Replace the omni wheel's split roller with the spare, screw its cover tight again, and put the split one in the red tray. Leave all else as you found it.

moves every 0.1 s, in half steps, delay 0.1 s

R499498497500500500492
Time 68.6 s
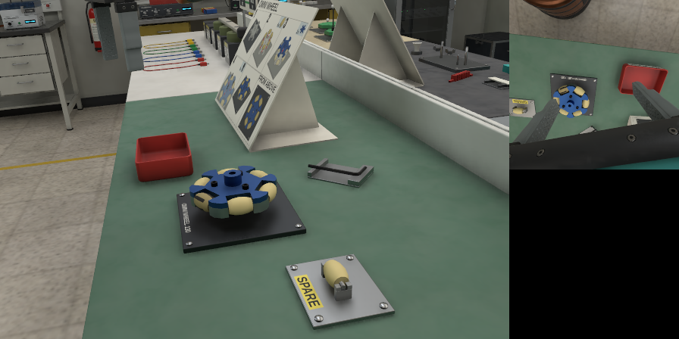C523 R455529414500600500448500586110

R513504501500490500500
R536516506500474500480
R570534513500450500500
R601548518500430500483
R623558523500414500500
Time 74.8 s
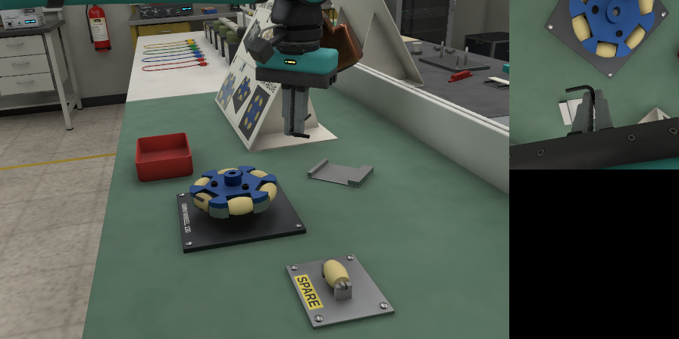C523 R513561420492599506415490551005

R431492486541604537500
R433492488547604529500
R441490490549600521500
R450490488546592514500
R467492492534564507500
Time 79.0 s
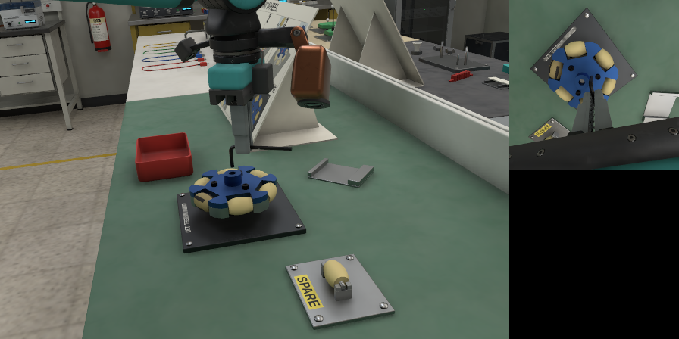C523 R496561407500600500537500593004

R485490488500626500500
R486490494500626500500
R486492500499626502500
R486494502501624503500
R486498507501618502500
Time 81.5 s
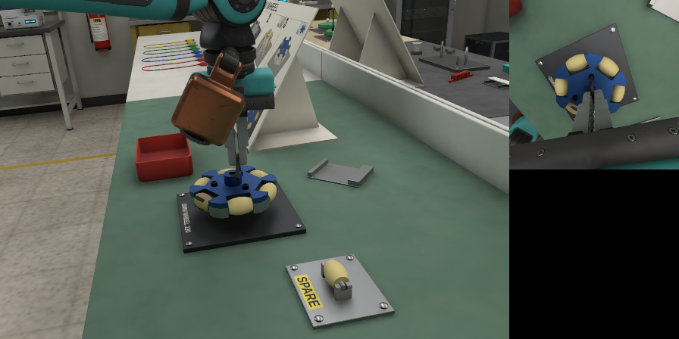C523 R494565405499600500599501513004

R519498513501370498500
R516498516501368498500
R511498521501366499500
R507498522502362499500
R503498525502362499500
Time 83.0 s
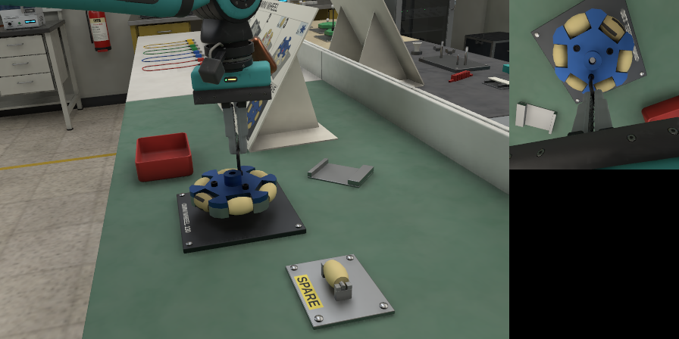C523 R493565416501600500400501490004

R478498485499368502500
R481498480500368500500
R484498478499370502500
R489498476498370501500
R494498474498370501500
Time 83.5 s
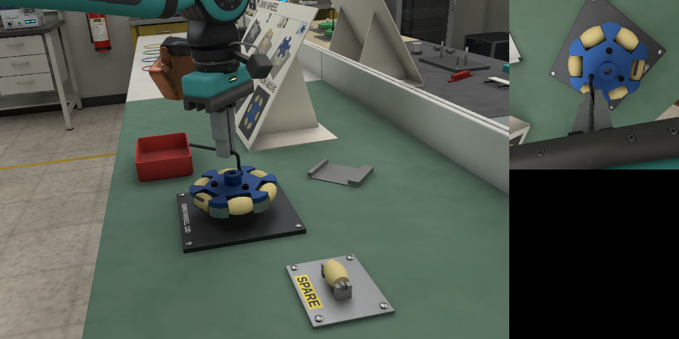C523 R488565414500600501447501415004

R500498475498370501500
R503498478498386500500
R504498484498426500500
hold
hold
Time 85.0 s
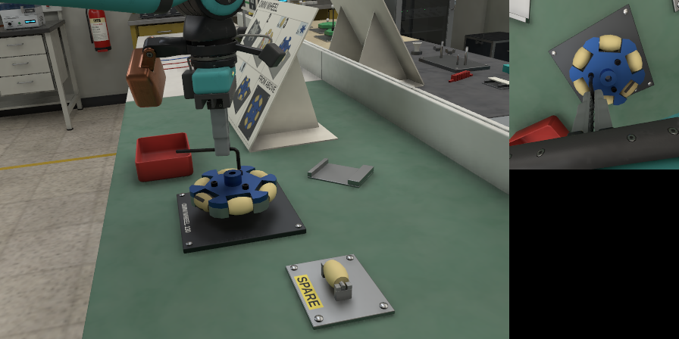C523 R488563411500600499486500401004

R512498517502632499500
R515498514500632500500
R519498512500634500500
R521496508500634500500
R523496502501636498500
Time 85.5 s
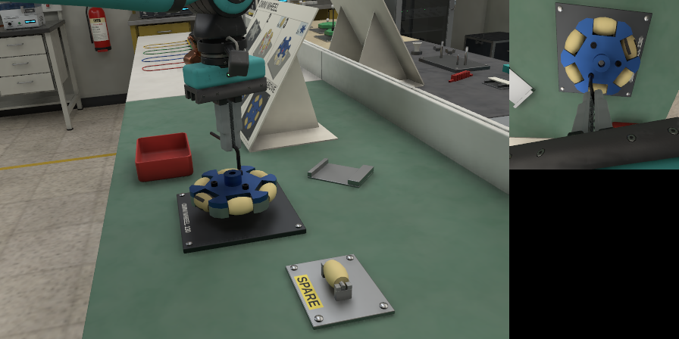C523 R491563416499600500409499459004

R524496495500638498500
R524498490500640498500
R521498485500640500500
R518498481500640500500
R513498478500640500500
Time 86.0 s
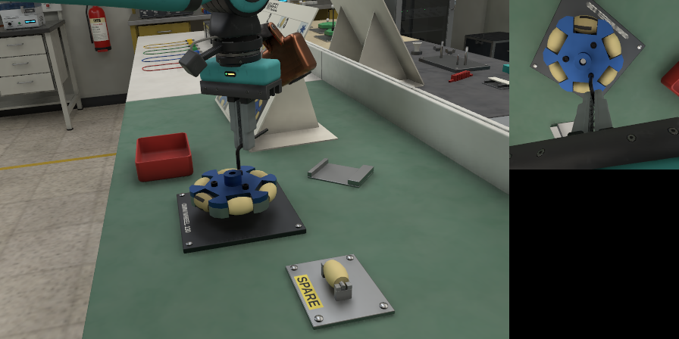C523 R496563415500600500419500559004

R508496475499640499500
R503496474498640499500
R498496474498638499500
R494498473500636500500
R489498475500634500500
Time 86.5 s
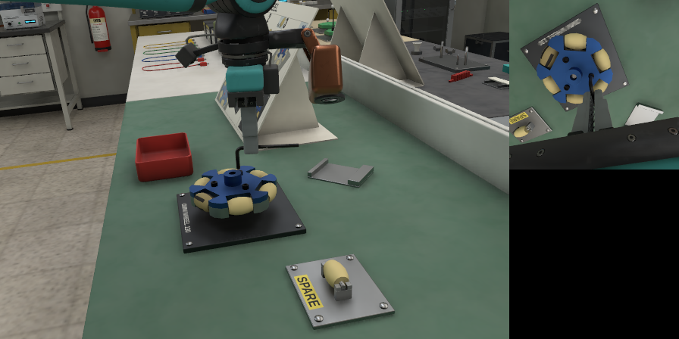C523 R498563410500600500513500599004

R485498480500632500500
R481496483498632501500
R478498488499634501500
R479498492499624502500
R478498495500606500500
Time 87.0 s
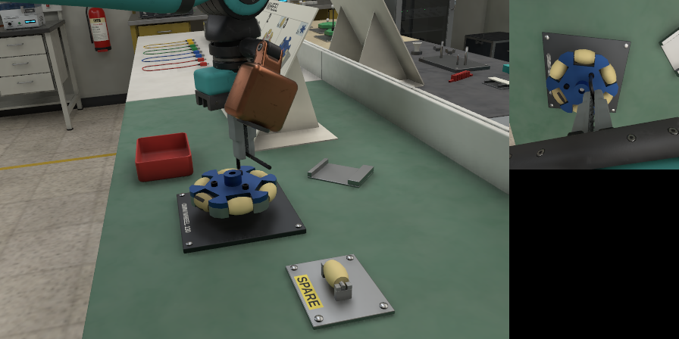C523 R495563406500600500591500541004

R482500496502580500500
R488502497502552500500
R496504500500526502500
R500508500500504502500
R500508500500494500500
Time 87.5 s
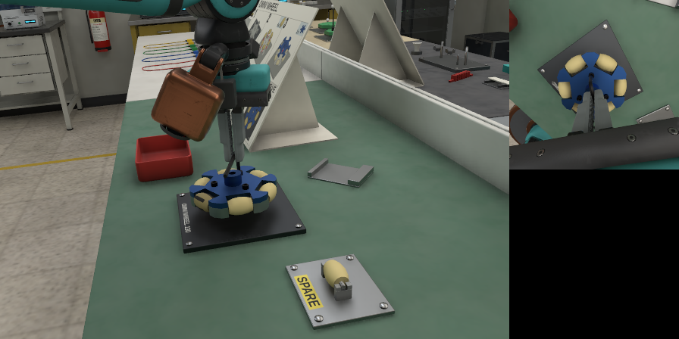C523 R492564405500600500599500485004

hold
hold
R498498498500498500500
hold
hold
R508498499500454500500
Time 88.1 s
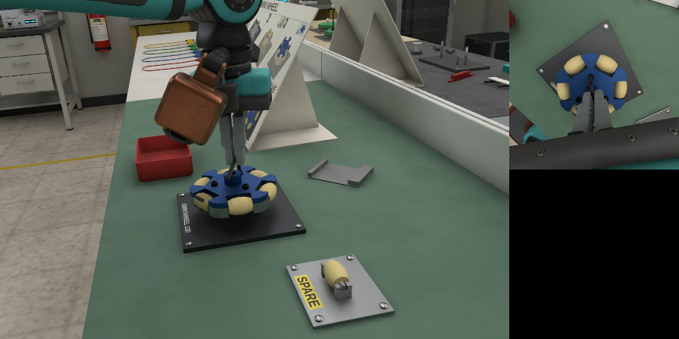C523 R492565405500600500599500488004

R516498500500410500500
R520498505500378500500
R521498508500372498500
R519498512501368498500
R515498518501364498500
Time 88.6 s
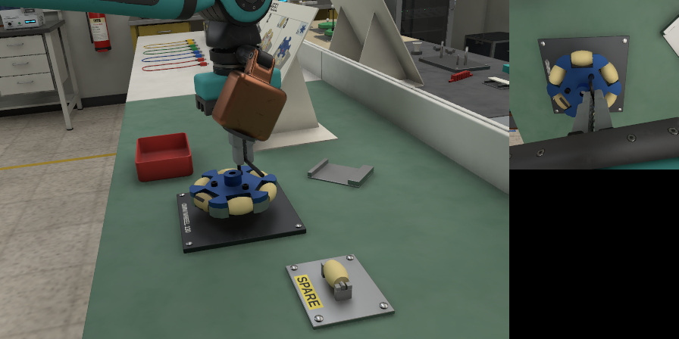C523 R496565406499600500588501548004

R513498522501362498500
R508498524502362499500
R502498523502364499500
R496498526502364500500
R491498524502362500500
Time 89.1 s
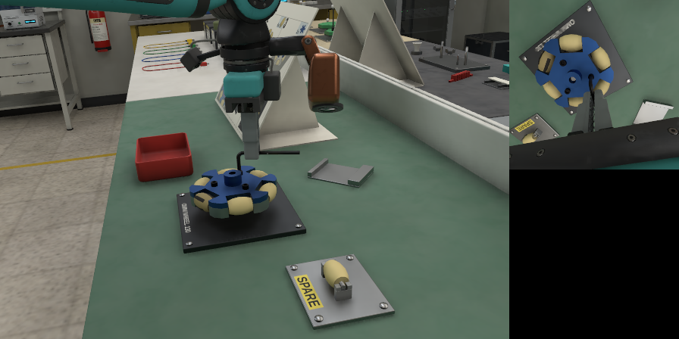C523 R499565411500600499503501600004

R486498522502362500500
R482498518502362501500
R478498514502362501500
R474498511501362501500
R473498505501362502500
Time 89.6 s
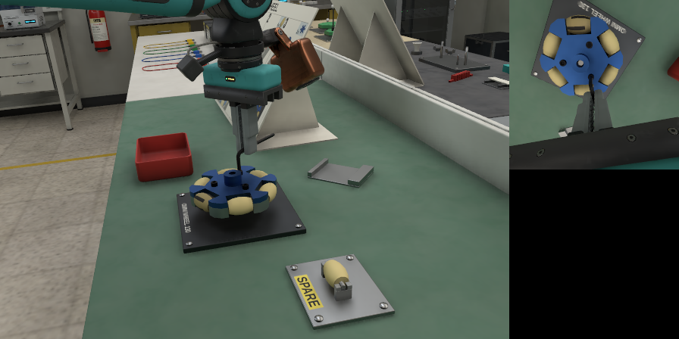C523 R496565415500600499415501552004

R472498499503364501500
R475498495502366502500
R475498490500368502500
R477498485499368502500
R481498481500368500500
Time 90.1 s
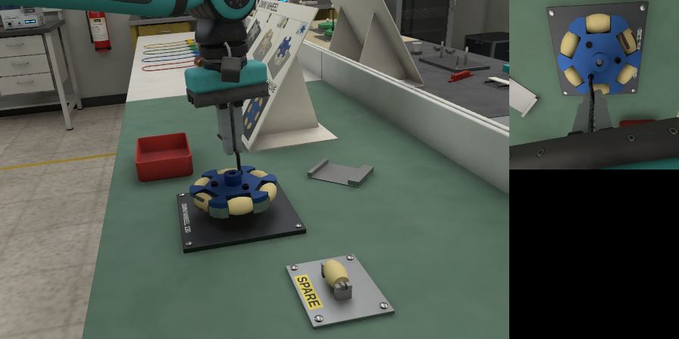C523 R491565416500600501407501462004

R484498479500370500500
R488498476498370501500
R493498474498370501500
R499496473499368502500
R502498476498382500500
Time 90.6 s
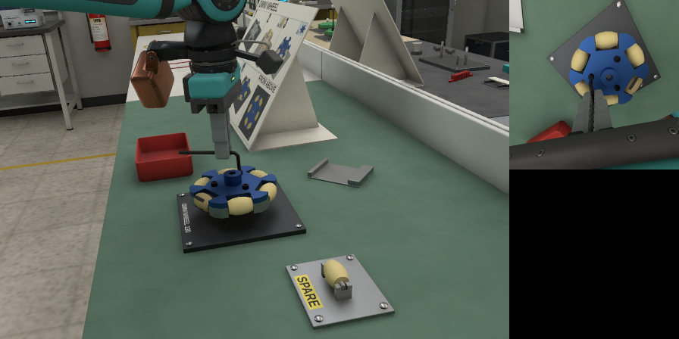C523 R488565411500600501492501400004

R504498484498422500500
R502498492498464499500
hold
hold
hold
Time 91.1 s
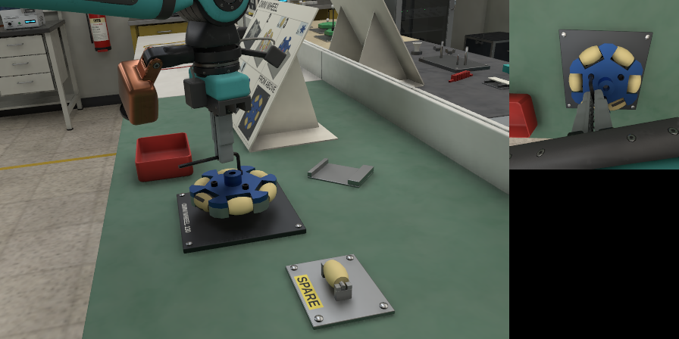C523 R488565408499600500545500410004

R497490501501516498500
R496484505501536498500
R495484511500570500500
R495490517500598500500
R498496522500618500500
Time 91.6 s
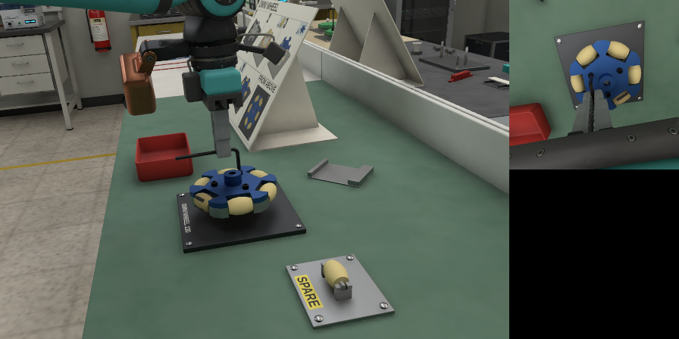C523 R488563410500600500519500402004

R504496522500628500500
R508496519502632500500
R511498518502634499500
R516498517502634499500
R519498513500632500500
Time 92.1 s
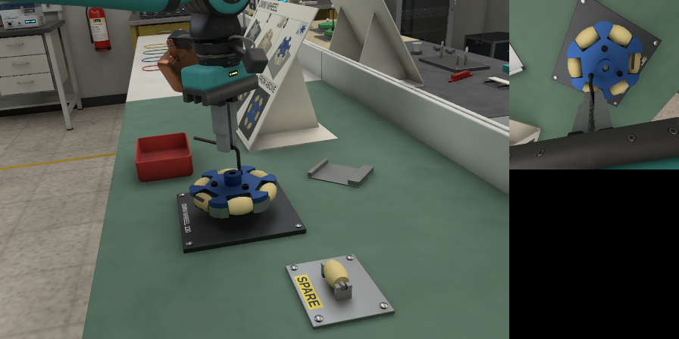C523 R489563414499600500429500430004

R521498509500634500500
R523498503500636500500
R523496498501638498500
R523496491500638498500
R522498487500640498500
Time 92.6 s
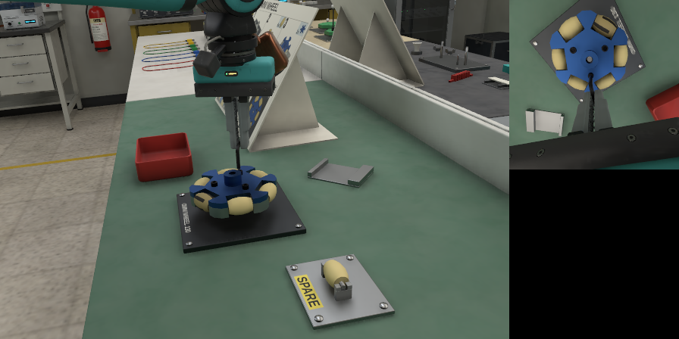C523 R494563416499600500403499525004

R519498482498640501500
R516498480498640501500
R510498476500640500500
R505496474498640499500
R500496472498638499500
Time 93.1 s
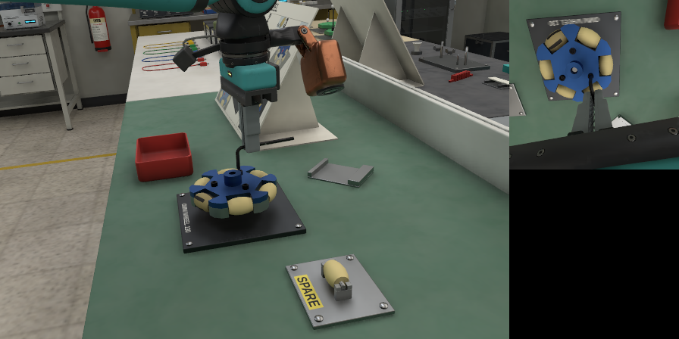C523 R498563412500600501475499597004

R496498473498636500500
R490498475500634500500
R485496477500634500500
R481496481500632500500
R479498486498632501500
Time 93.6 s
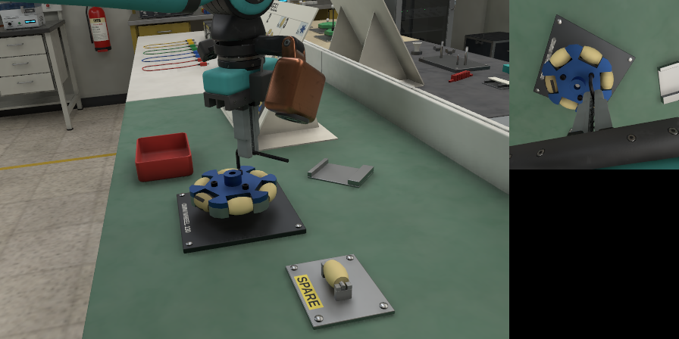C523 R497563407500600501570499571004

R476498491499628502500
R480498496499612502500
R480498496500590500500
R486500498500560500500
R492504498500534500500
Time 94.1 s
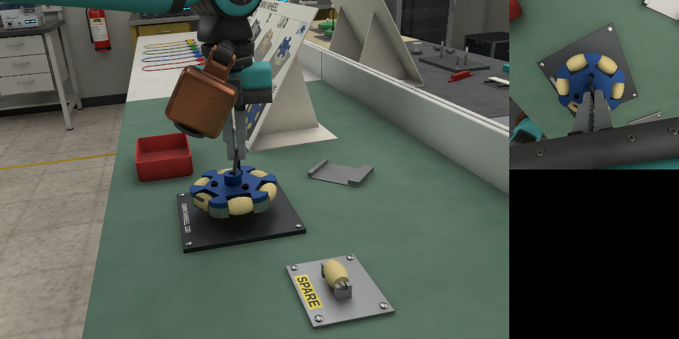C523 R493563405500600500600500494004

R498506500500510502500
R502510500500496502500
R500506500500492500500
hold
hold
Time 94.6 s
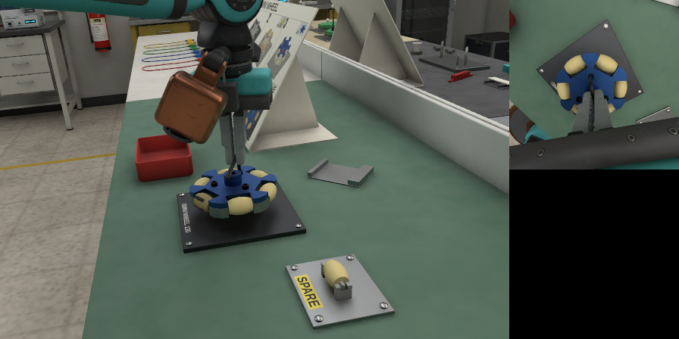C523 R492565405500600500599500487004

hold
R508498499502454500500
R516498500502410500500
R522498502502378500500
R521498508500370500500
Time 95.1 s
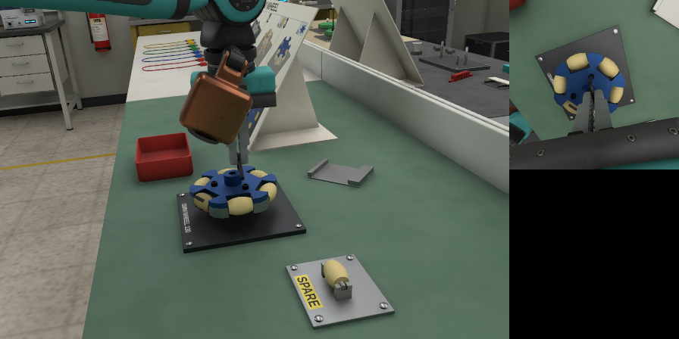C523 R494565405499600500598500520004

R519498512501368498500
R515498518501364498500
R512498520501364498500
R507498525502362499500
R501498526502362499500
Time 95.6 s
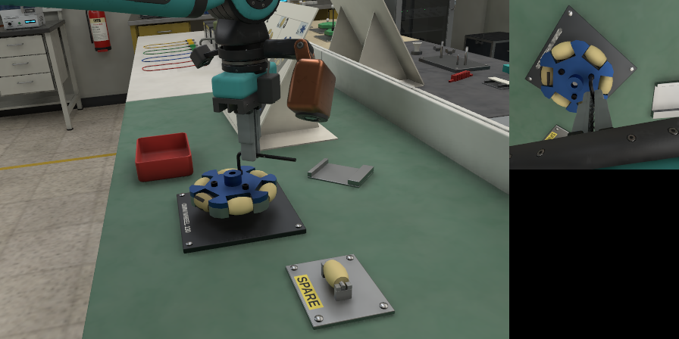C523 R498565409500600499534501594004

R496498526502362500500
R491498524502362500500
R486498522502362500500
R482498518502362501500
R478498514502364501500
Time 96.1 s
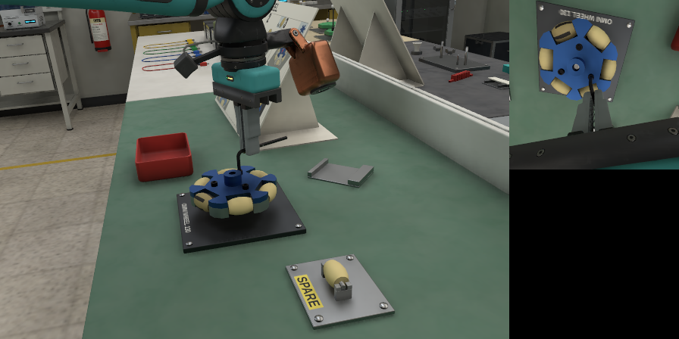C523 R497565414500600499435501576004

R476498509501364501500
R473498505501362502500
R472498499501362502500
R473498495500364502500
R475498490502368502500
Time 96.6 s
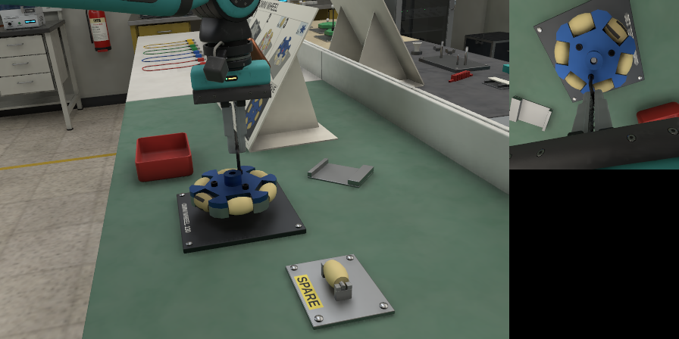C523 R492565416501600500402500482004

R477498485501370502500
R481498481501370503500
R484498479499370502500
R488498476498370501500
R493498474500370500500
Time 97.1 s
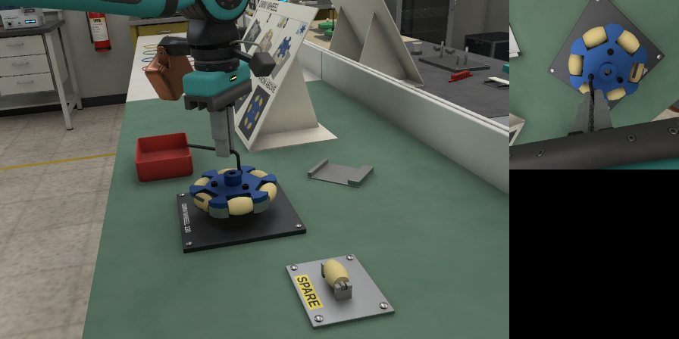C523 R488565413500600500462500407004

R498498473500368500500
R502498476500382500500
R502498484498422500500
hold
R499498497497490501500
